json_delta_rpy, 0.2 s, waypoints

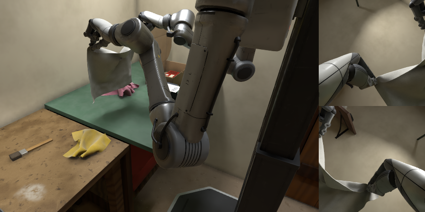R 546 -127 1151, 73 0 -68, 67 22 71, 0, tips 17 41 135, 18 56 136, 7 48 68, -11 46 61. L 549 138 1152, 72 -1 -69, -67 23 -71, 0, tips 17 -42 135, 18 -57 136, 7 -49 68, -11 -47 60. Base. Camera -27 700 1350, 41 -77 -50, -88 -48 3

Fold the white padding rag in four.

{"right": {"position": {"x": -2.7, "y": -0.3, "z": 16.5}, "rotation": {"roll": 0.5, "pitch": -2.7, "yaw": -0.8}, "thumb": {"thumb_x": 4.0, "thumb_y": 32.4, "thumb_z": -14.1}, "index": {"index_x": 5.5, "index_y": -30.5, "index_z": -14.7}, "middle": {"middle_x": 0.0, "middle_y": -0.7, "middle_z": 0.3}, "ring": {"ring_x": 0.0, "ring_y": -0.8, "ring_z": 0.7}}, "left": {"position": {"x": -1.5, "y": 3.0, "z": 15.8}, "rotation": {"roll": -0.4, "pitch": -3.0, "yaw": 0.8}, "thumb": {"thumb_x": 3.9, "thumb_y": -32.4, "thumb_z": -14.9}, "index": {"index_x": 5.8, "index_y": 30.3, "index_z": -14.8}, "middle": {"middle_x": 0.0, "middle_y": 0.7, "middle_z": 0.7}, "ring": {"ring_x": 0.0, "ring_y": 0.7, "ring_z": 0.3}}, "base": {"forward": -0.1, "left": 0.0, "turn_left": 0.0}}
